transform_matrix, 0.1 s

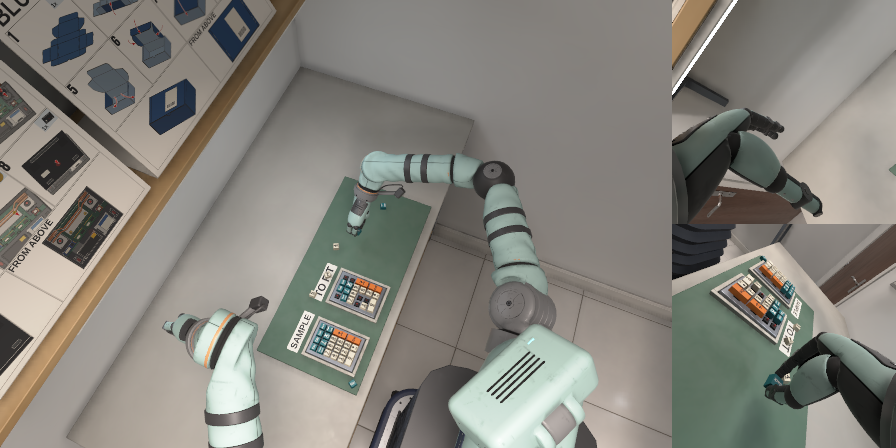R 474 -402 919, 0 0 -100, 20 98 0, 5, tips 13 27 105, 13 51 106, 6 37 59. L 568 70 1302, 0 0 -100, -100 0 0, 81, tips 13 10 103, 18 -89 104, 3 -90 105. Base. Camera 262 160 2113, 20 -41 -89, -92 -40 -3
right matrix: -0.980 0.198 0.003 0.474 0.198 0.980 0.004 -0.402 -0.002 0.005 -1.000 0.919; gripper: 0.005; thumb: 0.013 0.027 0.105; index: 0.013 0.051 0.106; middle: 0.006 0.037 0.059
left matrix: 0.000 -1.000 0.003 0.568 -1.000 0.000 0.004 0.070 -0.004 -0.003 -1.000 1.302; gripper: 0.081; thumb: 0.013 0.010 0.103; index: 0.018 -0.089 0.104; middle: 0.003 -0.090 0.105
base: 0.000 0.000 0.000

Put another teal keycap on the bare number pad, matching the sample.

right matrix: -0.991 -0.132 0.001 0.470 -0.132 0.991 0.006 -0.379 -0.002 0.006 -1.000 0.919; gripper: 0.000; thumb: 0.013 0.031 0.105; index: 0.014 0.048 0.105
